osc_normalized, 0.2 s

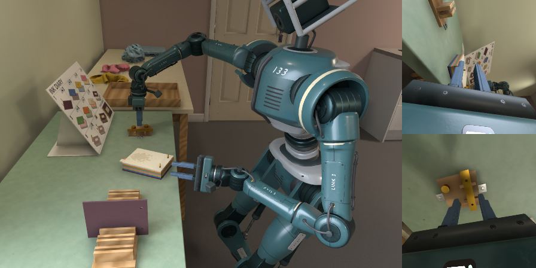R 492 -402 63, 1 0 -100, 15 99 0, 40. L 412 5 66, 89 -45 0, -16 -32 93, 22. Base. Camera 572 801 604, -26 -86 -45, -96 26 5

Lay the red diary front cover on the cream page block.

[0.000, 0.000, 0.000, 0.000, 0.000, 0.000, 0.26, 0.052, 0.173, -0.002, 0.190, -0.089, 0.057, 0.59, 0.000, 0.000, 0.000]
